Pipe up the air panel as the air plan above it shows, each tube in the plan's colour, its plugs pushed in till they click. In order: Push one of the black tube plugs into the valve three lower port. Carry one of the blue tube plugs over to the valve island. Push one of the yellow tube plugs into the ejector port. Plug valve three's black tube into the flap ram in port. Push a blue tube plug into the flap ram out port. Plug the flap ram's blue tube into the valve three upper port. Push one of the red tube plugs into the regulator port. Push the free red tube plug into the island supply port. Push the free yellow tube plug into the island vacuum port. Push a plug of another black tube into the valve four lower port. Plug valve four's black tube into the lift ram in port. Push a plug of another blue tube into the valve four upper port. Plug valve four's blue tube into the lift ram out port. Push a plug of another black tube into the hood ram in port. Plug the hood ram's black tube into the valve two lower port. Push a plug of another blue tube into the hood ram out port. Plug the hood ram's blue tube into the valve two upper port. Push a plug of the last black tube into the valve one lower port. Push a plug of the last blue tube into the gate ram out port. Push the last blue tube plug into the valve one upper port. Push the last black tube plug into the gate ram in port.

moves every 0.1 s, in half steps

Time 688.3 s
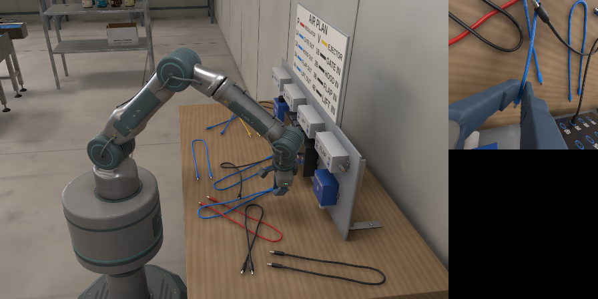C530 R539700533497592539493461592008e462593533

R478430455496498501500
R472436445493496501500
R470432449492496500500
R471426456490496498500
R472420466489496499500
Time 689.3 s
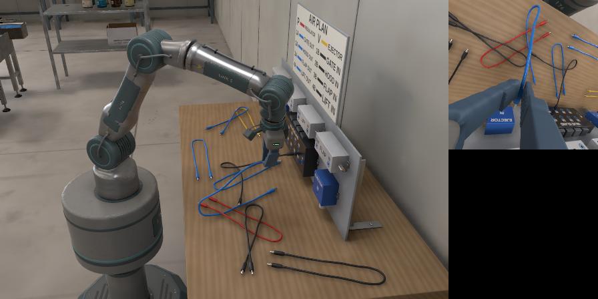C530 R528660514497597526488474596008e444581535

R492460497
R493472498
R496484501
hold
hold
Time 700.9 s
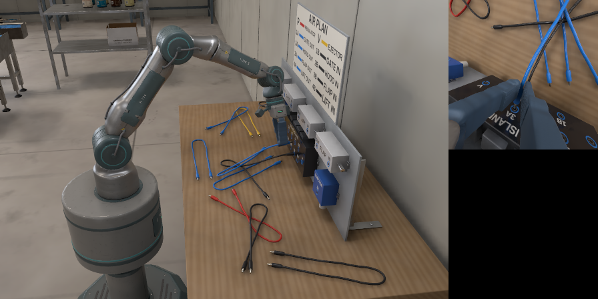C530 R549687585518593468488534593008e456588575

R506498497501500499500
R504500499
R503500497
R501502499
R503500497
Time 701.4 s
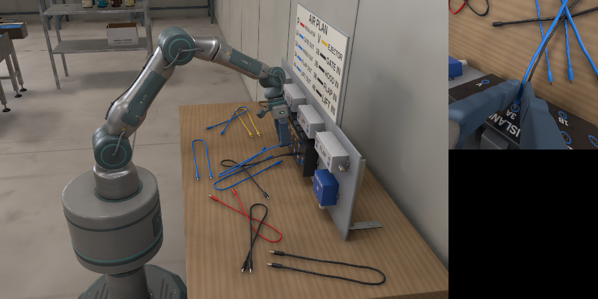C530 R551688585519593469488534593008e457589575

R503500497
R501500499
R501500499
R501500499
R503502497
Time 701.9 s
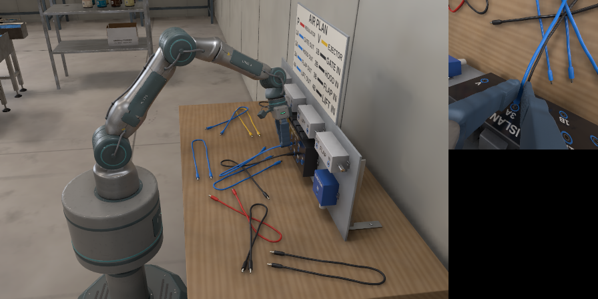C530 R552689585519593469488534593008e457590576

R497498497
hold
hold
hold
hold
hold
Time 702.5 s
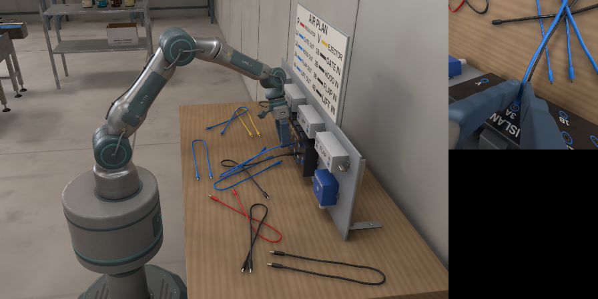C530 R552689585519593469488534593008e457589576

R502496496
R506492497
R509492498
R509490498
R509488498
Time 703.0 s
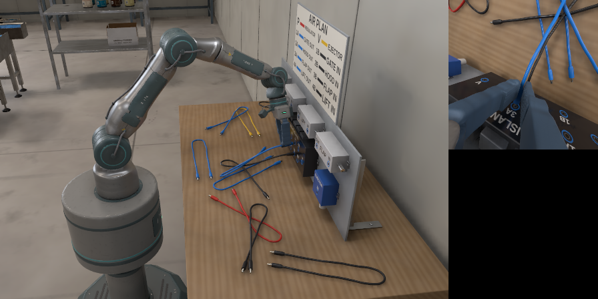C530 R552688585518593469488534593008e458590576

R509488498
hold
hold
R507490496500502497500
R506490497500502497497
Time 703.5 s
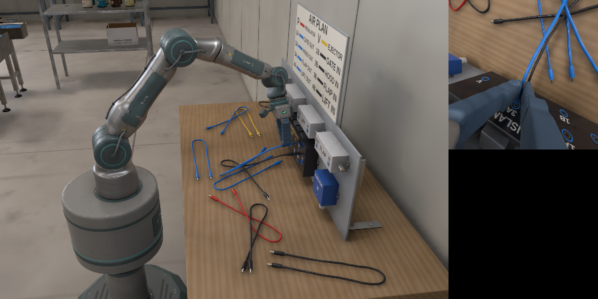C530 R553688585518593468487534593005e458590576

hold
hold
R509492498
R510494496500504497506
R507496496501504499497
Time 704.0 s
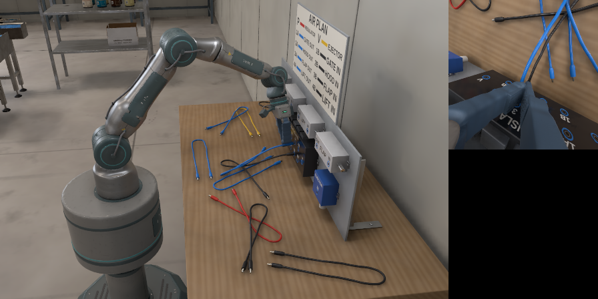C530 R553688585520593468487535593000e458590576

hold
hold
hold
hold
hold
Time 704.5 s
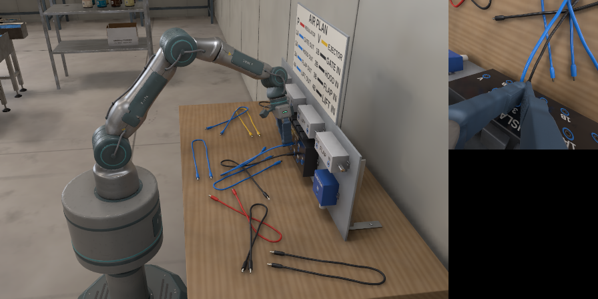C530 R554688585521593468486535593000e458590576

R501496499501506501506
R501494499501506501497
hold
R500496497501506501511
R499496496501504501500
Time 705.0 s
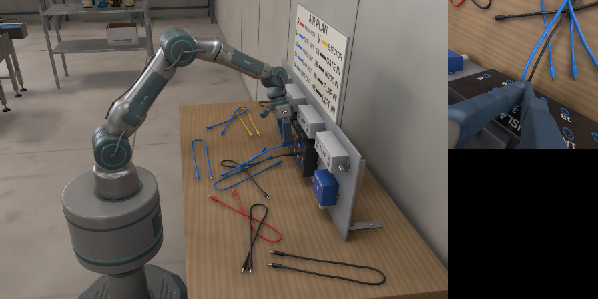C530 R554688585521593468486535593000e458590576

R497496497501502501500
R494496497
R494498497
R489504494502502496500
R483512491500502492500
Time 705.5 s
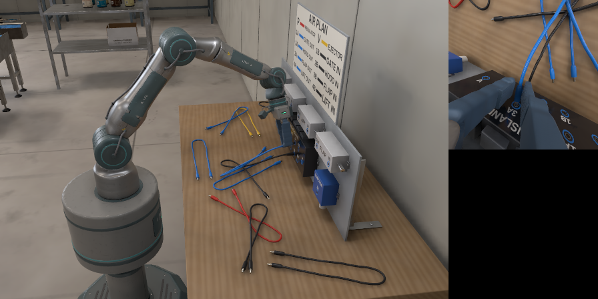C530 R552689584522592468488535593017e457589575

R482514489
R488512492
R493506495
hold
hold
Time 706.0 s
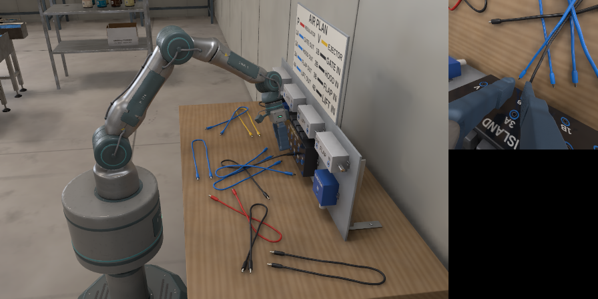C530 R551691583523592468489535593017e456588575

R499498499501500499483
R499498499
hold
hold
hold
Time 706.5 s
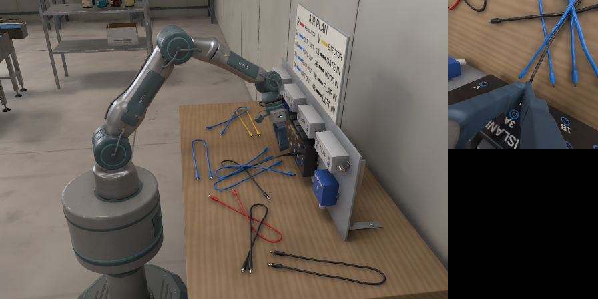C530 R551691583524592469489535593000e455588575

hold
hold
R503496500
R508496500
R513496499
R513496499
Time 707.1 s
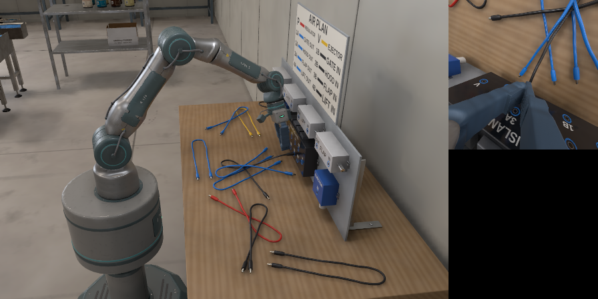C530 R553691583524592469489534593000e457589575

R513498499
R514498501
R514498501
R510498499
hold
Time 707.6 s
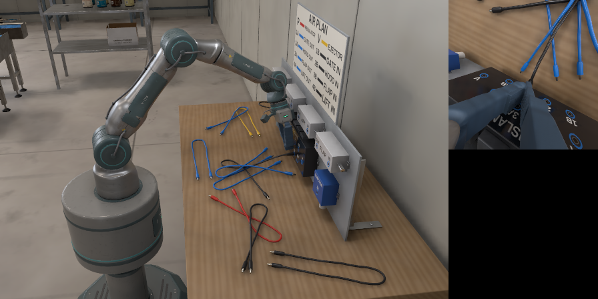C530 R556691584525592470487534593000e459590575

hold
R501498499
hold
hold
R496500498499504501520
R493498498500502500500
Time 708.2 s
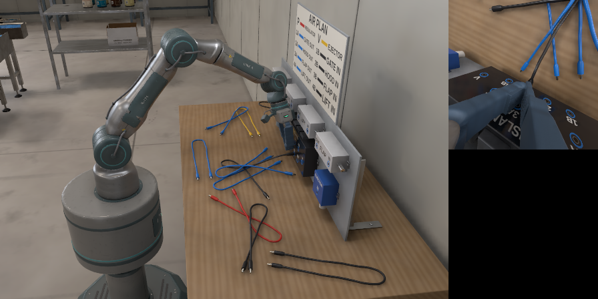C530 R556691584525592470487534593001e459590575

R493498498
R493494498
R483486502
R469472504
R447452504
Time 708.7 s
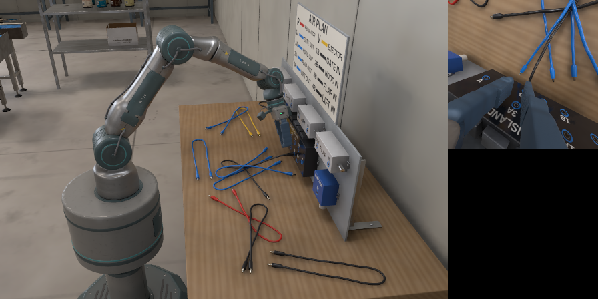C530 R552687585525592470487534593020e455588575

R428436503500500500524
R410422508
R401418516501502501500
R403428542506510503500
R413444570511520506500
